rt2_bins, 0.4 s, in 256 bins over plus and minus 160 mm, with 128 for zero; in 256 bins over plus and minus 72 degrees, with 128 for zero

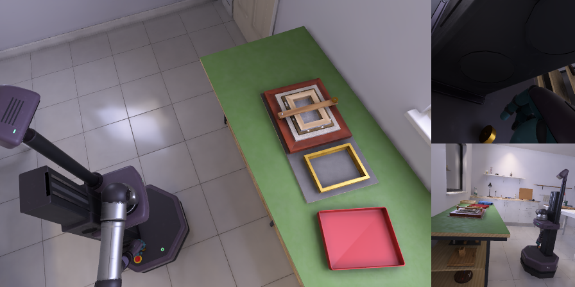R -30 -141 303, 25 -12 -96, 45 89 0, 25, tips 15 19 124, 15 75 126, 6 44 74, -10 40 66, -21 39 60. Base. Camera 401 -455 1989, 12 43 -90, 94 -35 -4

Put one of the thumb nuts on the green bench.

0 128 128 124 128 127 128 189 128 128 128 128 128 128 128 128 128 128 128 128 128 128 128 128 128 128
